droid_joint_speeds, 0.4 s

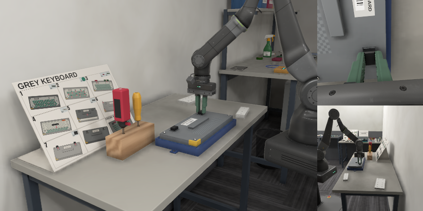R joints -33 33 101 0 46 107, 444 173 66, 1 0 -100, 96 27 1, 17. Torso joints 424. Base. Camera -374 1085 448, 74 -61 -28, -64 -77 -2

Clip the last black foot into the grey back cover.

[0.00, 0.00, 0.00, 0.00, -0.01, 0.00, 1.00, -0.001, 0.000, 0.000, 0.000]
